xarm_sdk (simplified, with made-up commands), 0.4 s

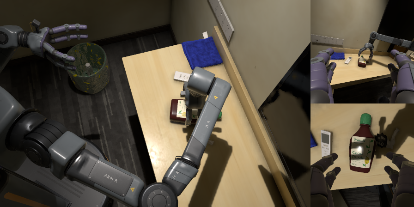R 525 -508 118, 9 5 -99, -85 -51 -10, 134, tips 22 -77 176, 22 76 176, -22 76 176, -22 -76 176. L 431 -55 339, 37 -92 -7, -90 -38 23, 151, tips 22 88 176, 22 -88 176, -22 -88 176, -22 88 176. Camera -8 -625 1281, 37 20 -91, 49 -87 0
right.set_servo_cartesian([524.7, -507.7, 117.8, -174.1, -0.4, -59.2])
right.set_gripper_position(751)
right.move_thumb(22.1, -77.0, 176.4)
right.move_index(22.1, 76.0, 176.2)
right.move_middle(-22.1, 76.0, 176.2)
right.move_ring(-22.1, -76.0, 176.2)
left.set_servo_cartesian([431.2, -54.9, 338.8, 107.0, -76.0, 5.5])
left.set_gripper_position(850)
left.move_thumb(22.1, 87.6, 175.9)
left.move_index(22.1, -87.7, 175.8)
left.move_middle(-22.1, -87.7, 175.8)
left.move_ring(-22.1, 87.7, 175.8)

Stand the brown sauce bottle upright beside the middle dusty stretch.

right.set_servo_cartesian([535.0, -509.9, 104.5, -179.3, 7.0, -66.3])
right.set_gripper_position(753)
right.move_index(22.1, 76.4, 176.1)
right.move_middle(-22.1, 76.3, 176.1)
right.move_ring(-22.1, -76.4, 176.1)
left.set_servo_cartesian([430.9, -54.8, 339.0, 107.0, -76.0, 5.5])
